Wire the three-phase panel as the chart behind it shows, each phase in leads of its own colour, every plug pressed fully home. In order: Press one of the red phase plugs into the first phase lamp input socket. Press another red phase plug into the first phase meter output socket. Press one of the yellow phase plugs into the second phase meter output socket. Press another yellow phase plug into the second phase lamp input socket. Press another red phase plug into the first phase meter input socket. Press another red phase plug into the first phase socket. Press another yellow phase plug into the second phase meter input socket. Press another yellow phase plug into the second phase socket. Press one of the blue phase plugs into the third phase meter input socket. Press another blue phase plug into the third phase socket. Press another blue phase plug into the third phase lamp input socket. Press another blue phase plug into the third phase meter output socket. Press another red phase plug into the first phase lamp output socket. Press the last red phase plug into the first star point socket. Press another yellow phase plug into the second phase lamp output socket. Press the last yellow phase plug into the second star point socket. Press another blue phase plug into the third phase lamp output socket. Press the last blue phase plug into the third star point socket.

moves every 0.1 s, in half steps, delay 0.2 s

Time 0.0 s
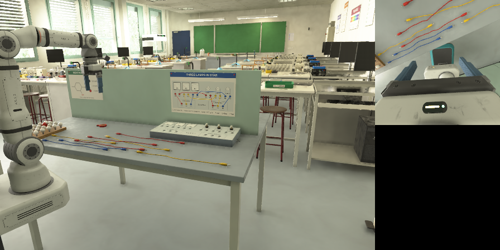C517 R385550574500600500574500433110e335493496

hold
B500500498
B500500494
B500500486
B500500476
B500500466
B500500456
R503500499 B500500447
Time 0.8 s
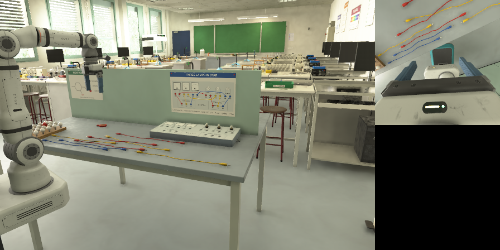C517 R387550573500600500573500431110e335493496

B500500438
B499500428
B499499421
B499499413
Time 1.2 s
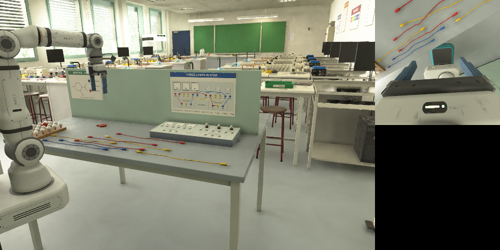C517 R396550566500600500566500424110e336493495

R501500498 B501498405
B500499398
B500499391
R500500500500502500500 B500498385
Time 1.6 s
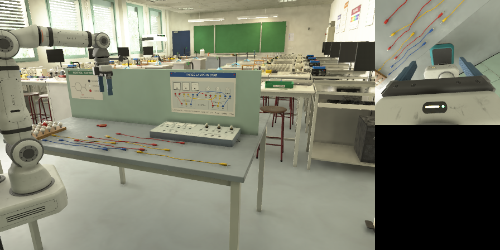C517 R408550553500600500552500415110e337493493

B500497380
B499498377
B499498373
R498498499 B501494373
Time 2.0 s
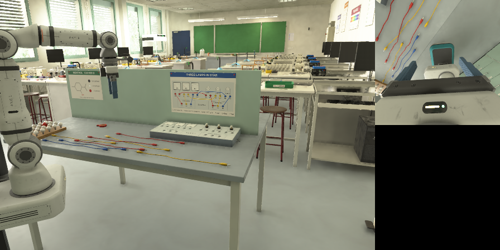C517 R422550533500600500531500405110e338493491

B499496374
B497498373
B500492379
B500492382
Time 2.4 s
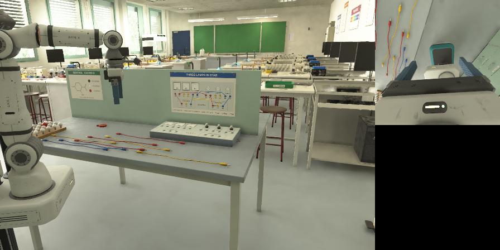C517 R430550508500600500505500400110e340493488

B496497386
B498492389
R504502489 B498489395
B495493394
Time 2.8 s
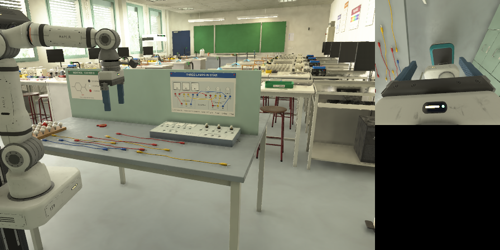C517 R432549481500600499478499402110e341493483

B496490393
B498486401
B496489403
B498488405
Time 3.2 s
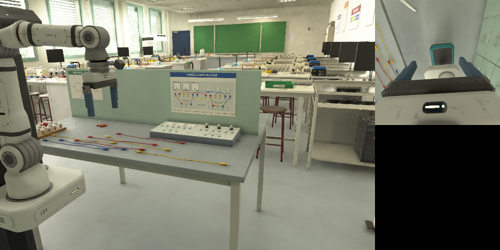C517 R429550455500600500458500409110e340493482

B500484417
B499486422
B499486426
B502483436
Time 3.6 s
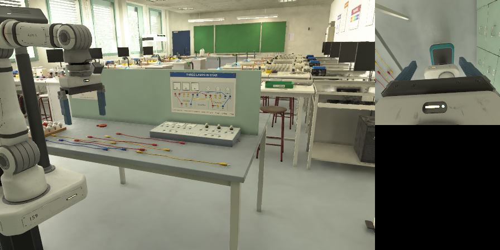C517 R422551436500600500441500419110e339493480

R502504488 B501484443
B502485449
R500498506 B503483459
R500502494500498500500 B503483468
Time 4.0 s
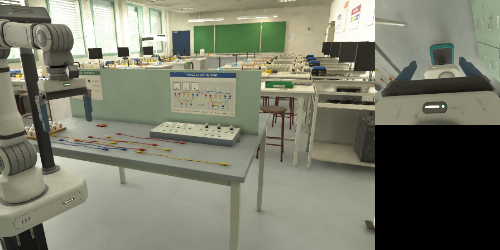C517 R415550427500600500431500427110e338493479

B503484475
R501498504 B504483485
R503502497 B505483498
B508483510
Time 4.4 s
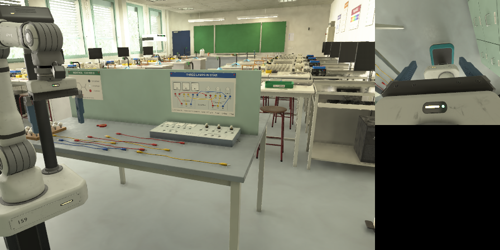C517 R411550422500600499428499431110e337493478

B510483525
B513484542
B515484561
R501500503 B518485579
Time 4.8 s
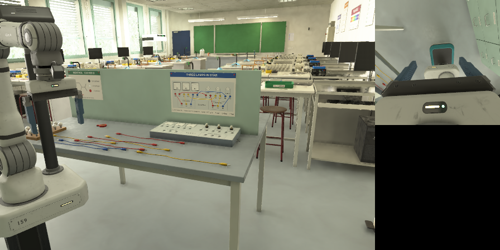C517 R413550421500600499428500431110e339493477

R501500503 B520486594
B522487609
R502500501 B524488622
R499500502500498500500 B526489633
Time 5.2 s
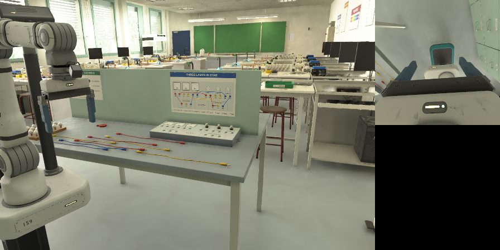C517 R423550426500600499435500424110e344493474

R501500503 B528491642
B529491648
B529492653
B530495657
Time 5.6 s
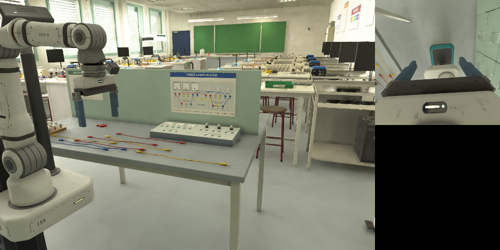C517 R439550440500600499452499412110e353493472

B528494656
R496498499 B527496656
B526500650
B524500644
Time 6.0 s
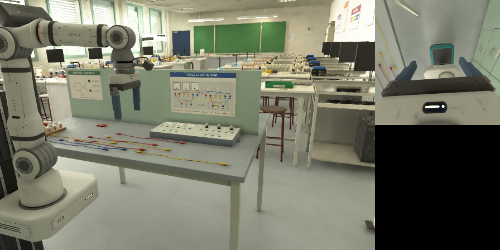C517 R454550461500600500476500403110e363493471

B521500637
B522505618
R510504507 B519505602
B514502589
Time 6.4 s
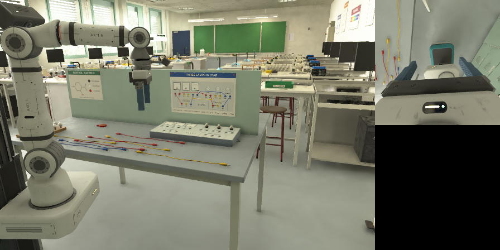C517 R462549489501600500503500400110e373493474

B515506575
R504504508 B514508560
R505504504499502502500 B509505546
B507505536
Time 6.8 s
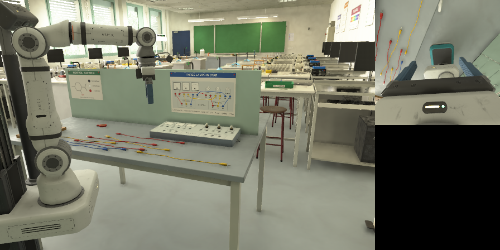C517 R465550511500600499522499402110e379493476

R500500500 B503507522
hold
R499498491
hold
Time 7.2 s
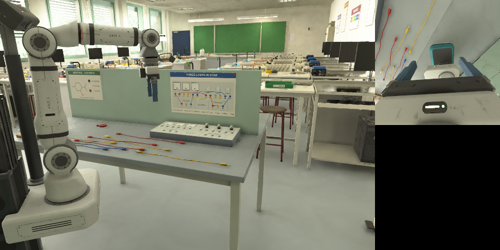C517 R465550517500600499528499404110e381493477

R501500503
hold
hold
hold
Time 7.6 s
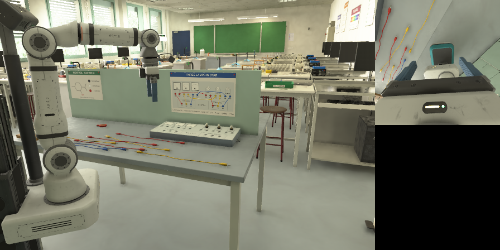C517 R464550516500600499528500404110e380493477

hold
R494502517492478499460 B500500500
R487504534484456499460
R483504545479446500460
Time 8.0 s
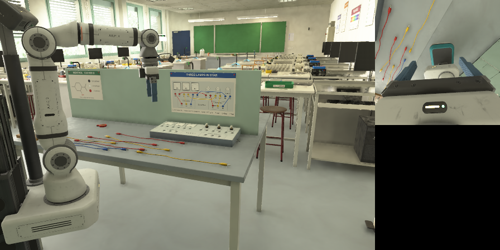C517 R464550517500600499529499404110e380493477

R486504544479446500500
R488504542481446500460
R487504542481446500460
R487504542479446500460
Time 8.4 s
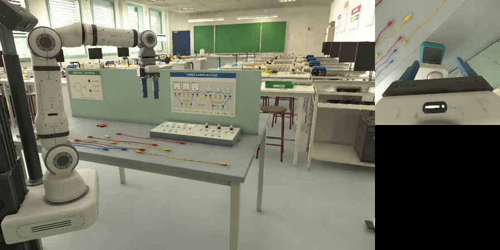C517 R461551525504599485562486423087e384493480

R488504544479444500460
R487504546481444500460
R488504544481446500500
R490502545480446498500
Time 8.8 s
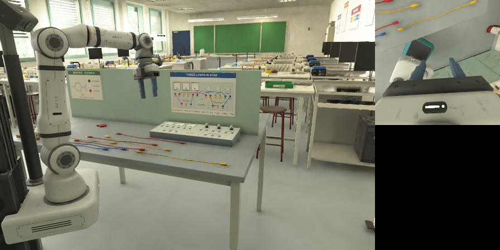C517 R458551534512596474586477455051e387494484

R490502545480446498500
R489504547481446500500
R489504547481446500500
R489502547481446500500
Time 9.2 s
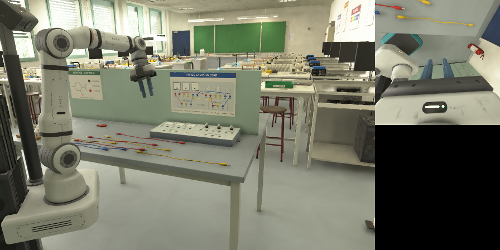C517 R456552543524591467596472494024e388494488

R489502547479446500500
R489502547479446500500
R490504549482444498500
R489504549482444498500
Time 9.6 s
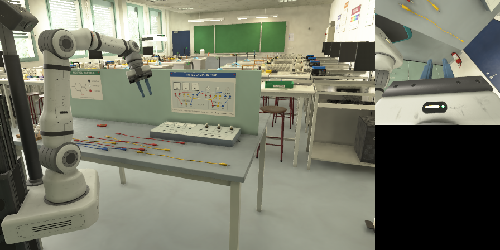C517 R454553553537586466590475534024e388495492

R489504549481446500500
R488502551479446500500
R490502551479446500500
R488502551480446498500
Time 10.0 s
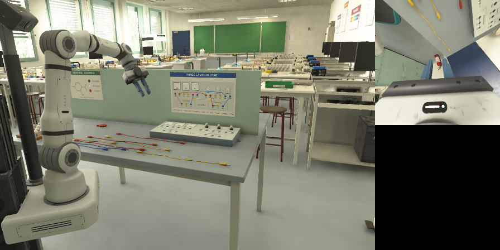C517 R452553563550582471570482569024e387495495

R487504553481446500500
R487502553481444500500
R489498549481448500500
R492500531490466499500
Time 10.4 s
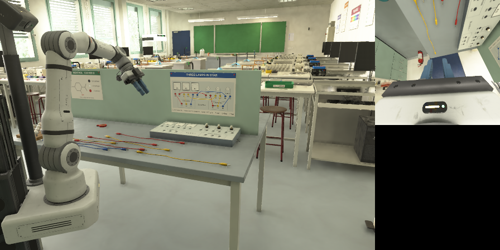C517 R449554574559578480538494592024e387496498

hold
R500504500500498500500
R501502498
hold
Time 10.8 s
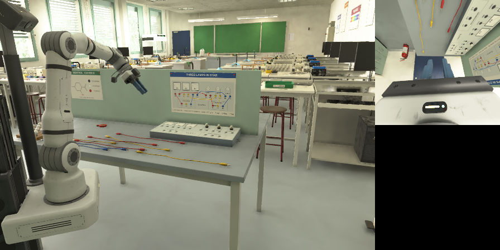C517 R448554579563576488519500598024e386496498

hold
hold
hold
R503528503501504498500
R506558506499508496500
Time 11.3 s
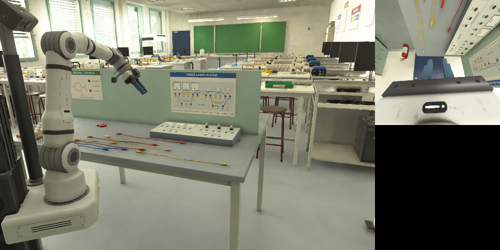C517 R448554579563577488519500598024e386496498

R510586509497510495500
R511598510496510492500
R511606510498512493500
R513610513498514493500
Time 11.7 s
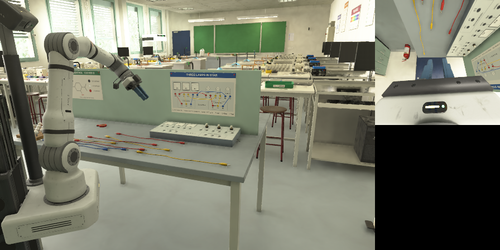C517 R449567581564575484524500597024e388498506

R513612511496514492500
R511612510497512491500
R510612509499512491500
R509610511499512491500
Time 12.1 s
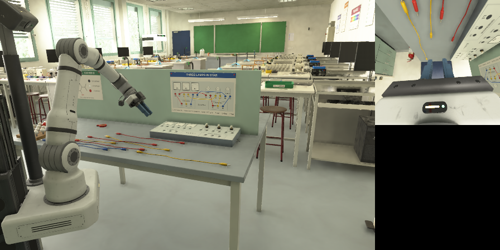C517 R452589583567570476533501594024e392504521

R510604509498512493500
R506596506498512493500
R504580501499508496500
R500562500499506497500
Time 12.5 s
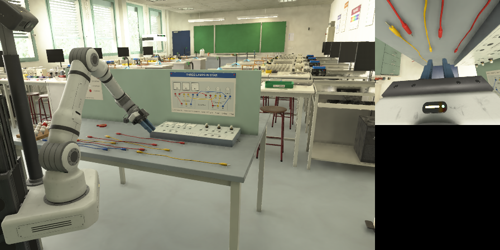C517 R454611585568566469541500591024e396514536

R500538500
R500518500
hold
hold
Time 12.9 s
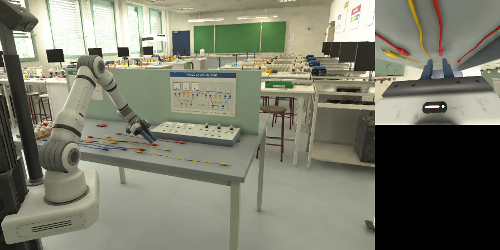C517 R454623585568565466545500589024e397519542

hold
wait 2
R501502509501500498500
R503504516
R503512516
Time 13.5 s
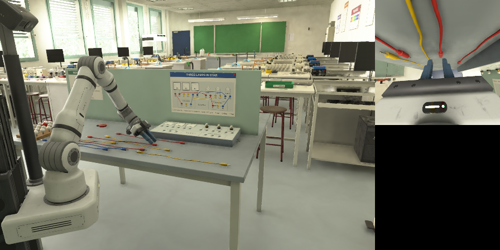C517 R454623585568565466545500589024e397519542

R502518507
R500518500
R500514500
hold
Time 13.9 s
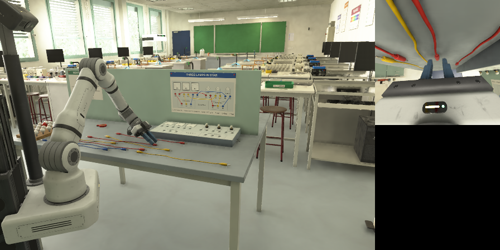C517 R455626588569564466545499589024e398522545

R500502500
hold
R500500500498500499476
R500500500
hold
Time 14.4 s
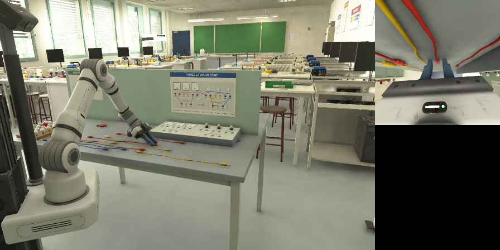C517 R455627588569564466545499589024e398522546

hold
hold
hold
hold
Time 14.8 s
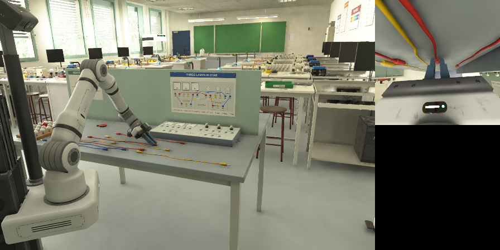C517 R455627588569564465545500589010e398522546

hold
R500468500511506506500
R505436497522514509500
R519416487533522515500
R537422476536524518500
R557434468538526519500
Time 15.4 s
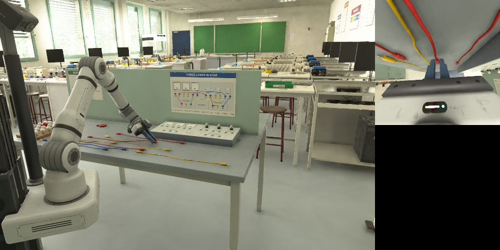C517 R455619587564570468550493586010e398515537

R570448459538528519500
R579462456538528519500
R584470454541526517500
R584472454541526517500
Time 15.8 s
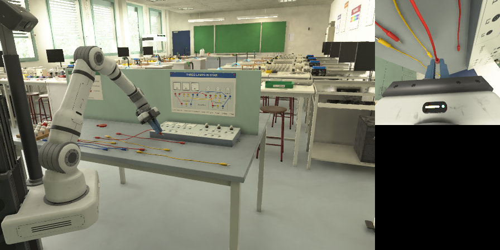C517 R467606580548585478567480571010e404507521

R584472455541526517500
R588474467539528517500
R592474481539528517500
R592478513538526519500
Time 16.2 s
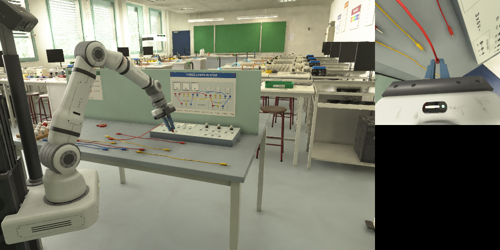C517 R484601571534594496582472550010e411504510

R586482545540526519500
R575490574541526517500
R561496591541526517500
R552500601539526517500
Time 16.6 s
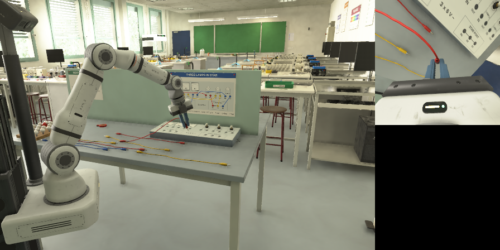C517 R502597576522596517593474526010e423510512

R546504605541528517500
R541508608541528517500
R535514608541526517500
R528524608541526517500
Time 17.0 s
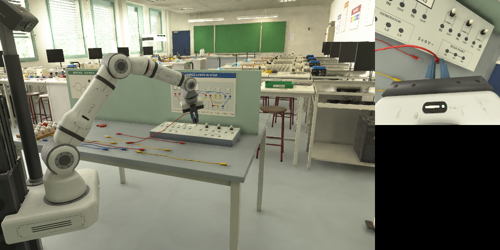C517 R513597596516591539598482501010e434520519

R521534599539526517500
R512546573529518514500
R506552546517510507500
R501540521
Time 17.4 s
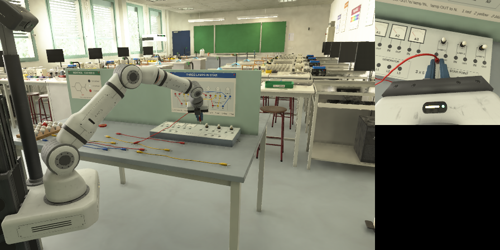C517 R519602616514579559598497481010e441531526

R498518508502502501500
R496504501
R498502499
hold
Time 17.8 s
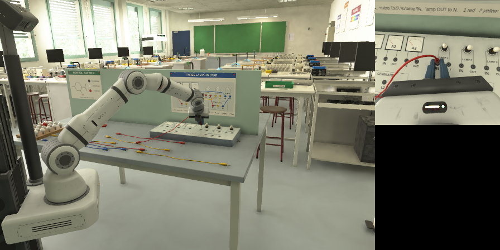C517 R519609620514577562598500478010e443534528

hold
hold
R499502502
R499506504
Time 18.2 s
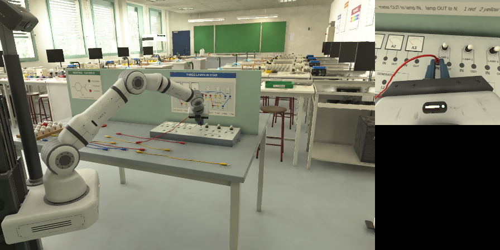C517 R519609620514577562598500478010e443534528

R498510506
R499510504
R499508502
R500508500
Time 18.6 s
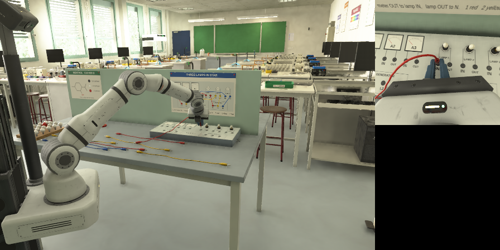C517 R519611621514577562598500478010e443535529

R500510500
R500510500
R500510500
R500512500
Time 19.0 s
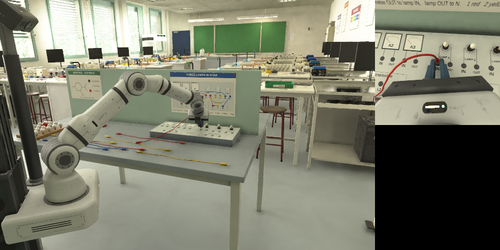C517 R519612621514577562598500478010e443535529

R499516502
R499518502
R499520502
R499518502
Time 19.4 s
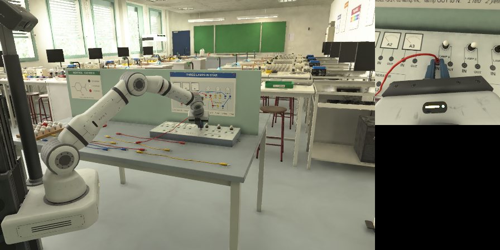C517 R519614621514577562598500478010e444536530

R499520502
R499524502
R499526502
R499520502
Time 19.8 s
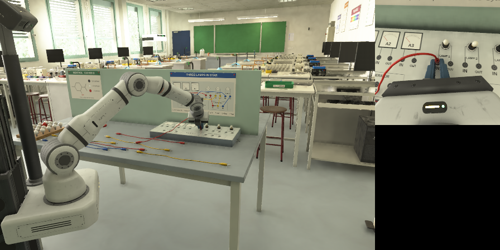C517 R519616621515576563597500478011e444536530

R500502500
R500502500497500501500
hold
hold
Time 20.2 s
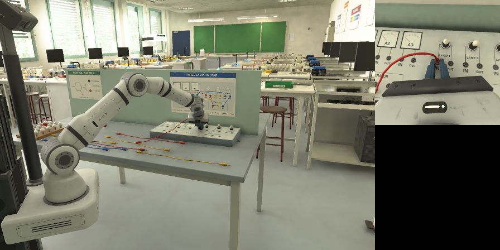C517 R519616621514577563598500478010e444536530

hold
hold
R500502500500500500513
hold
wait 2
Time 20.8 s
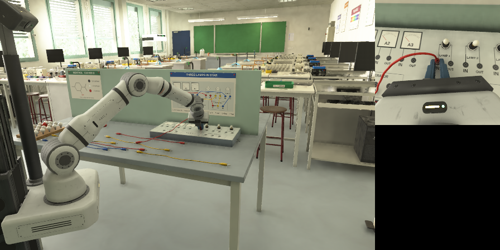C517 R519616621515576563597500478012e444536530

hold
R500500500
R497488489
R491466470
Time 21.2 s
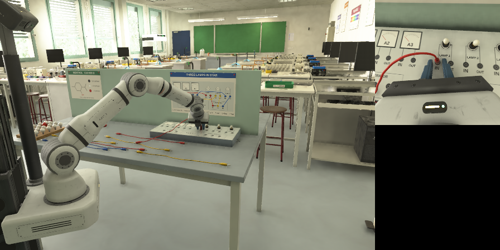C517 R519616621514577563597500478023e444536530

R477444448494502504500
R459438438486508512500
R441444441476516522500
R424456450467522529500
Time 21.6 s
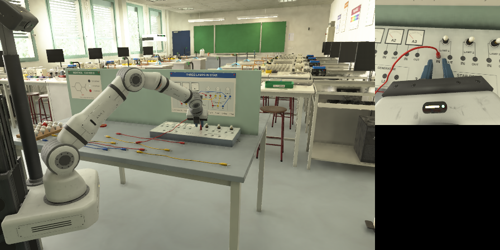C517 R515607612513579559597502476023e439527524

R409470462462524534500
R399484476461524536500
R394492483461524536500
R393496487461524536500
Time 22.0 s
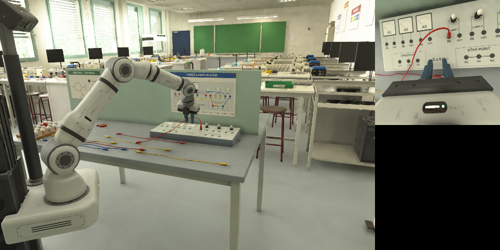C517 R498601604502593538590515458023e430519523

R393500487461524536500
R390504488461524536500
R390508488461524536500
R390514488461524536500
